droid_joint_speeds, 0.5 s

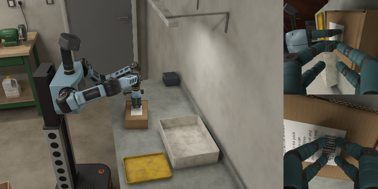R joints 108 -3 -115 75 -64 71 147, 461 69 95, 0 0 -100, -21 98 0, 12, tips 19 -14 131, 19 14 131, -19 14 131, -19 -13 131. L joints 19 30 3 99 -80 98 117, 459 175 154, 1 -93 -38, 0 38 -93, 18, tips 18 17 131, 19 -17 131, -19 -17 131, -19 17 131. Torso joints 702. Base. Camera 522 -1576 1222, -1 85 -53, 100 0 -2

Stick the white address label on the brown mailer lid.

[-0.02, -0.01, -0.01, -0.03, -0.01, -0.01, -0.01, 0.89, 0.000, 0.000, 0.000, 0.000, 0.000, 0.000, 0.000, 0.000, 0.000, 0.000, 0.000, 0.000, 0.01, 0.00, -0.01, -0.02, 0.00, 0.00, -0.01, 0.84, 0.000, 0.000, 0.000, 0.000, 0.000, 0.000, 0.000, 0.000, 0.000, 0.000, 0.000, 0.000, -0.001, 0.000, 0.000, 0.000]
